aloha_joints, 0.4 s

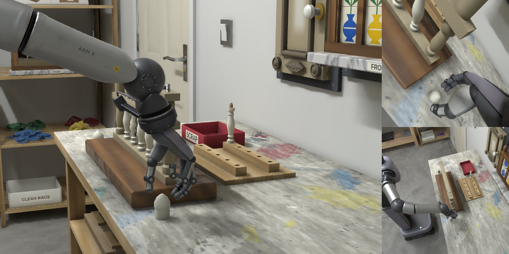R joints 118 74 37 79 -74 -47 -7, 472 -444 52, -30 -2 -95, 95 7 -31, 39, tips 13 13 104, 20 65 105, 5 65 106, -8 34 55. Torso joints 827. Base. Camera 166 -1393 364, 34 92 -20, 94 -35 0
[2.053, 1.290, 0.649, 1.374, -1.297, -0.822, -0.125, 0.49, 0.013, 0.013, 0.104, 0.020, 0.065, 0.105, 0.005, 0.065, 0.106, -0.008, 0.034, 0.055, 0.827, 0.000, 0.000, 0.000]

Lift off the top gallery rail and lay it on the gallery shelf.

[2.445, 1.523, 0.703, 1.650, -1.560, -1.178, 0.063, 0.49, 0.013, 0.013, 0.104, 0.020, 0.065, 0.105, 0.005, 0.065, 0.106, -0.008, 0.034, 0.055, 0.827, 0.000, 0.000, 0.000]
